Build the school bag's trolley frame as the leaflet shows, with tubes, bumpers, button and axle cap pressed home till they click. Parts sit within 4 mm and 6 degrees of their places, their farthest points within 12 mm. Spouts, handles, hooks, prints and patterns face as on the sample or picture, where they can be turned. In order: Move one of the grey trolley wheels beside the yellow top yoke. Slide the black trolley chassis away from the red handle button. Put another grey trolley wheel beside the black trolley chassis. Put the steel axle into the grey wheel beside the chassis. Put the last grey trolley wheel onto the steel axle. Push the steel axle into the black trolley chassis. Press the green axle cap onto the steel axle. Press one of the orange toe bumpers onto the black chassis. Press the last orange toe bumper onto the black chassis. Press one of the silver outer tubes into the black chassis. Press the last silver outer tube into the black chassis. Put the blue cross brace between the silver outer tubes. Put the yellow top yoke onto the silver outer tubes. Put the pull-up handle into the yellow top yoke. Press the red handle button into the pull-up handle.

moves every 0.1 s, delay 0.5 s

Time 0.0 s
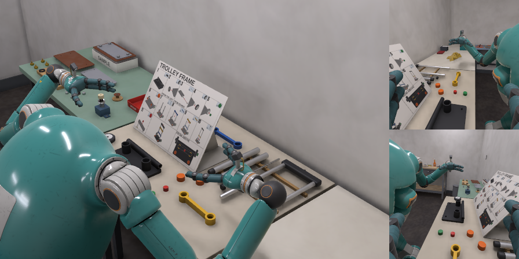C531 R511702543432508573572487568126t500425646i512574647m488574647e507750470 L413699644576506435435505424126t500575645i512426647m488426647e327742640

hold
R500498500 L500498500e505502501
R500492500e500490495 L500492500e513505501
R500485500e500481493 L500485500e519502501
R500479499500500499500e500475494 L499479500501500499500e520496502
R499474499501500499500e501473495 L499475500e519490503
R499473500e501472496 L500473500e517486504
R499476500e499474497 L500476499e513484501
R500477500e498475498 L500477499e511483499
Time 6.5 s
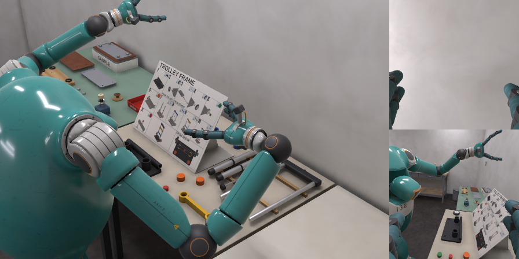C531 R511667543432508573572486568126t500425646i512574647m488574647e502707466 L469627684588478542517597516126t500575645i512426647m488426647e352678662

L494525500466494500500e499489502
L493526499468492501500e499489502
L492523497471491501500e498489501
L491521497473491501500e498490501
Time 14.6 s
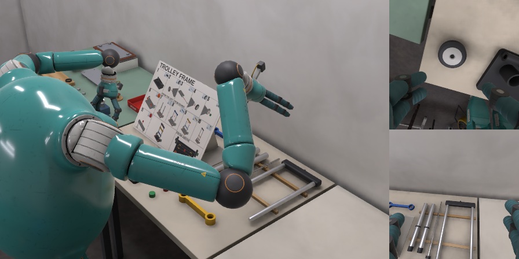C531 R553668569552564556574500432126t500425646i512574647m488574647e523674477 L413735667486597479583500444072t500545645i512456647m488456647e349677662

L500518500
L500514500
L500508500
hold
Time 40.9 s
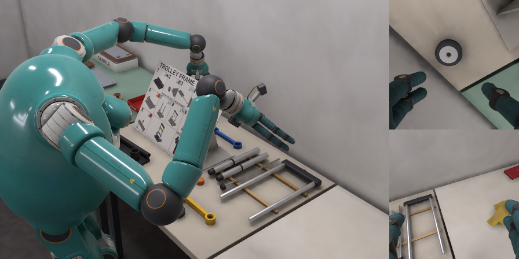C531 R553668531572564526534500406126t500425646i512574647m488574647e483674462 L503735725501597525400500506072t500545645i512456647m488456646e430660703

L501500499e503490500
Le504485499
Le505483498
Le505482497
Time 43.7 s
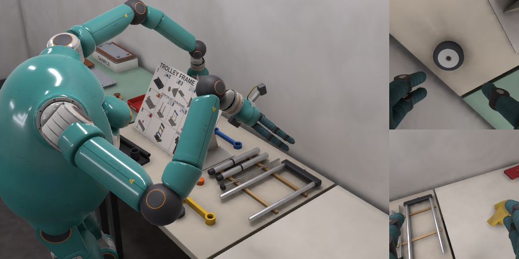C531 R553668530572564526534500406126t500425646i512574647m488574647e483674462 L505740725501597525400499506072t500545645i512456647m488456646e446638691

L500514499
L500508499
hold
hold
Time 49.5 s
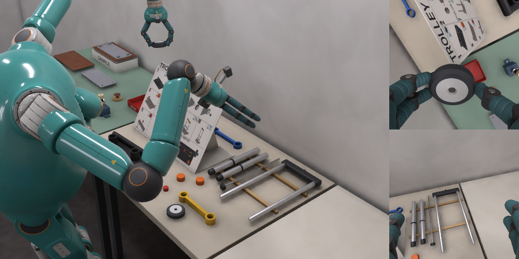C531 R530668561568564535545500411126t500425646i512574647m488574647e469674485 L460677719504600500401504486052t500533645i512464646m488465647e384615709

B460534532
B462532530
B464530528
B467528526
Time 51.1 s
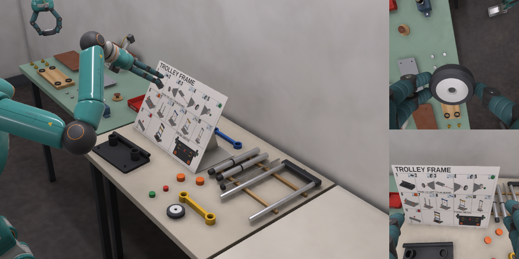C531 R458668623555564553570500428126t500425646i512574647m488574647e423674532 L344677753504600501410504457052t500533645i512464646m488465647e275615720

L532519468490498492500e511507502
L533519467490498491500e512507502
L532518468490497491500e511509503
L532520468490497491500e513512504
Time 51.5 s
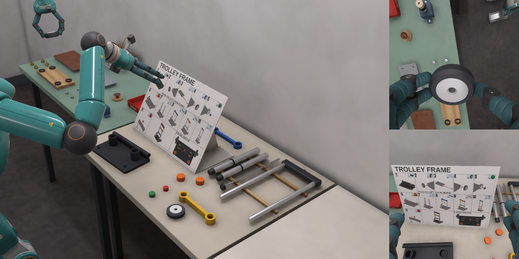C531 R459668623555564553570500428126t500425646i512574647m488574647e423674532 L349680749508600497410505456052t500533645i512464646m488465647e277616721

L532519468491498491500e513513503
L532517467490498491500e514514502
L532518467490498491500e516516502
L532521468490498491500e517519503
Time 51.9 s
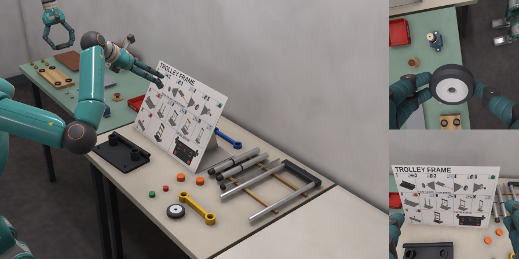C531 R459668623555564553570500428126t500425646i512574647m488574647e423674532 L364687735520597484413510453052t500533645i512464646m488465647e282619722

L531520467490498491500e516520503
L528519465491498491500e515520502
L521518461491498492500
L513519457490498493500
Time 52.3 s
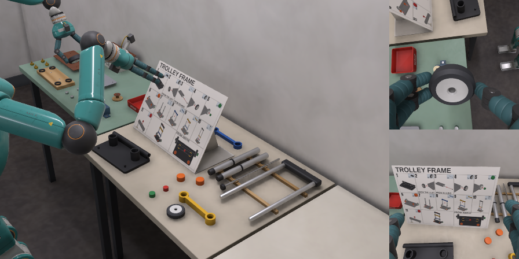C531 R459667623555564553570500428126t500425646i512574647m488574647e423674532 L379696721534590471416515448052t500533645i512464646m488465647e288625724

L505519455491498494500e501522504
L497517454492499495500e500518503
L492517454492499496500e500514502
L490520457491499496500e500519502
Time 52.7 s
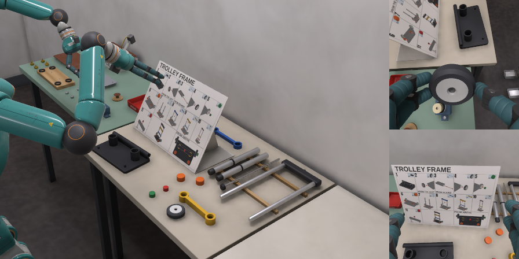C531 R459668623555564553570500428126t500425646i512574647m488574647e423674532 L393705706546580460420518443052t500533645i512464646m488465647e296633725

L495529468488498495500e497543504
L503536482485498493500e492568503
L511541499484498493500
L517540513485498493500
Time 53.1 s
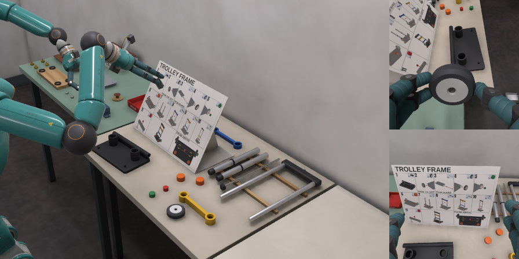C531 R459668623555564553570500428126t500425646i512574647m488574647e423674532 L396713686554569452423517439052t500533645i512464646m488465647e298642726

L519541520485498493500e493585474
L519541522485498494500e500580463
L516536520488498495500e508561461
L512528516491498496500e513541466
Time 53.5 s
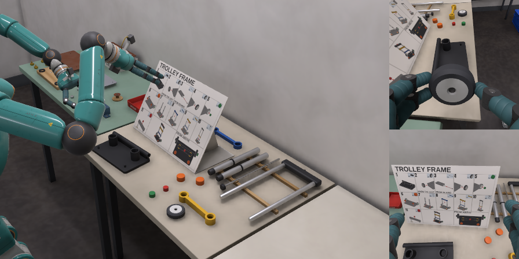C531 R459668623555565553570500428126t500425646i512574647m488574647e423674532 L395725671560556442426512434052t500533645i512464646m488465647e297660727

L507516509495498498500e509521479
Le503506493
L501499501500499500500
hold
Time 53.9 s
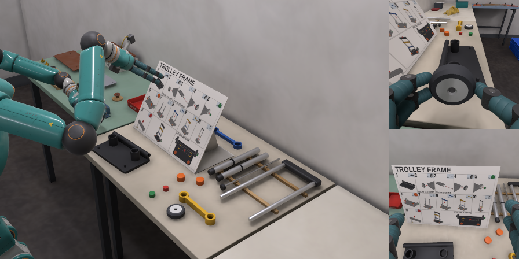C531 R459668623555564553570500428126t500425646i512574647m488574647e423674532 L403742678565535433428503431052t500533645i512464646m488465647e295696716

hold
hold
hold
L500499501
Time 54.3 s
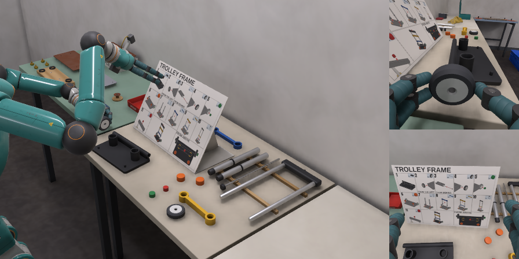C531 R459668623555564553570500428126t500425646i512574647m488574647e423674532 L406750682568526431429500430052t500533645i512464646m488465647e298707707

hold
hold
hold
L506503494499500499500
L513507488499500498500
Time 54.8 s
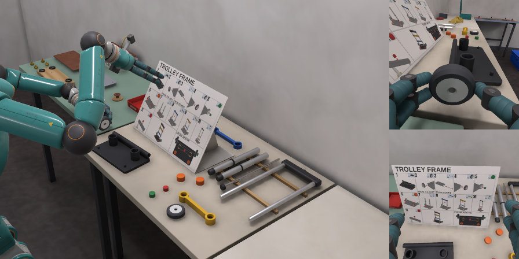C531 R459668623555564553570500428126t500425646i512574647m488574647e423674532 L406750682568526432429500429052t500533645i512464646m488465647e298707707

L517508485498500498500
L516508487e520508480
L513508488499501499500e518506482
L510508491
L506507494
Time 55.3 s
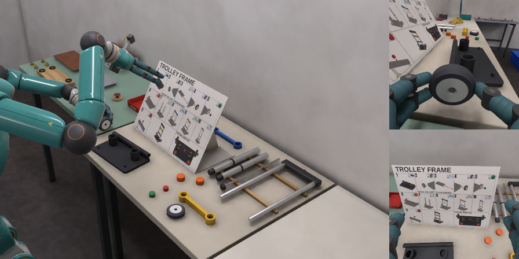C531 R459668623555564553570500428126t500425646i512574647m488574647e423674532 L408751681568525431429500429052t500533645i512464646m488465647e299708706

L503504498
L501503500
hold
hold
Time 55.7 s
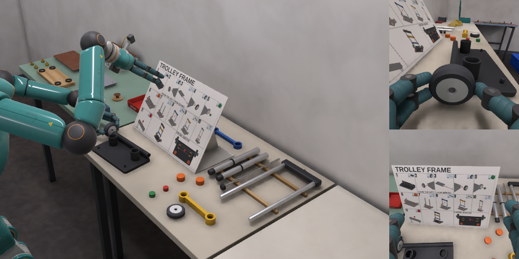C531 R459668623555564553570500428126t500425646i512574647m488574647e423674532 L414754675568522430428500430052t500533645i512464646m488465647e308711698

Lt500488498i500509499m500513498
L500501500500500500500t500496500i500503500m500504500
Lt500501500i500499500m500499500
Lt500502500i500498500m500498500
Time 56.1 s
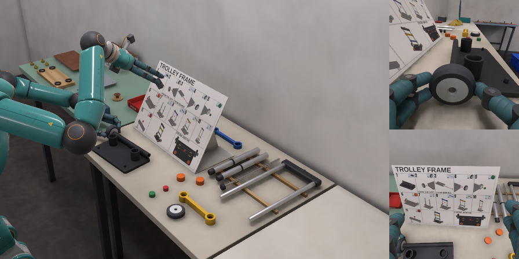C531 R459668623555564553570500428126t500425646i512574647m488574647e423674532 L416756674568522430429500430052t500534645i512464646m488465647e311711695

Lt500503500i500496500m500497500
Lt500504500i500496500m500496500
Lt500511500i500490500m500490500
Li500493500m500492500
hold
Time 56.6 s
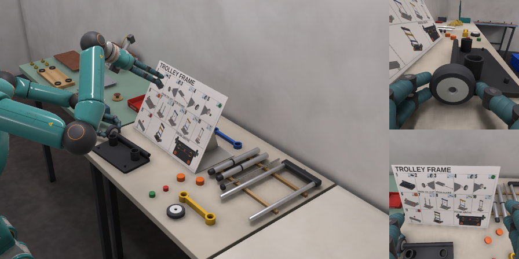C531 R459668623555564553570500428126t500425646i512574647m488574647e423674532 L416756674568522430429500430055t500535646i512463647m488464647e311711695

Li500499500
hold
hold
hold
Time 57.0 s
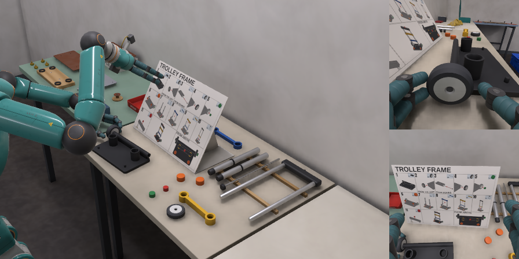C531 R459668623555564553570500428126t500425646i512574647m488574647e423674532 L416756674568522430429500430068t500542646i512456647m488458647e311711695

hold
L499500501
L494499506
L488496512
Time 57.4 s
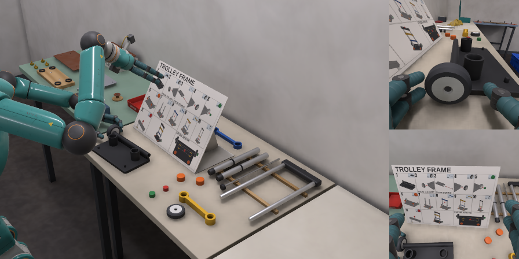C531 R459668623555564553570500428126t500425646i512574647m488574647e423674532 L416756674568522430429500430076t500547646i512454647m488454647e311711695

L484491517
L482487519
L484484518
L487484513
L492490507
hold
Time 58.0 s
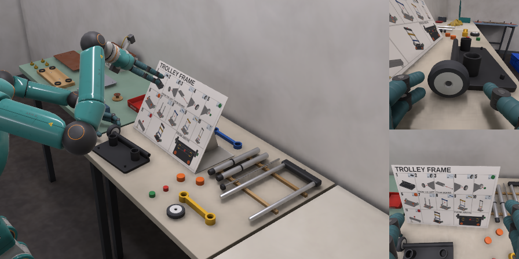C531 R459668623555564553570500428126t500425646i512574647m488574647e423674532 L412754677568522430429500430076t500547646i512454647m488454647e308711697

hold
L501500500
hold
hold
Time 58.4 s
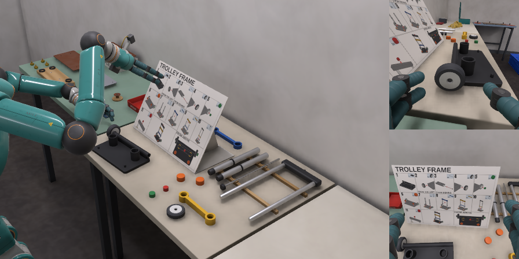C531 R459668623555564553570500428126t500425646i512574647m488574647e423674532 L406748684568522430429500430076t500547646i512454647m488454647e299710704

Le499508492
L500500501e499513487
Le500513486
Le501512487
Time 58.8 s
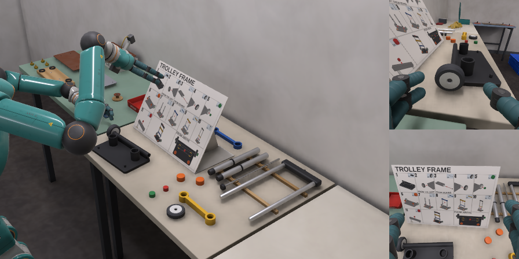C531 R459668623555564553570500428126t500425646i512574647m488574647e423674532 L405748684568522430429500430076t500547646i512454647m488454647e298709705

Le501511486
Rt500501500i500499500m500499500 L500500501500499500500e502510486
R497501503499497499500t500510500i500490500m500490500 L498491506503497500500e492509492
R494505508497493498500t500512500i500488500m500488500 L495479512506494502500e479505504
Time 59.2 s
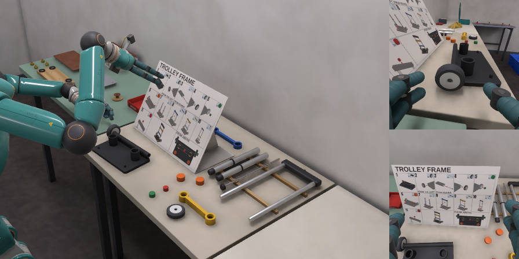C531 R459668623555564553570500428126t500425646i512574647m488574647e423674532 L405748684568522430428500430076t500547646i512454647m488454647e298712702

R490508513496490496500t500511500i500489500m500489500 L491468519509490503500
R488508516495487495500t500508499i500490499m500490499 L489458524511488503500
R487509517495486495500t500507500i500489500m500489500 L488456524512488503500
R487510517495486495500t500506500i500489500m500489500 L489456522512487503500
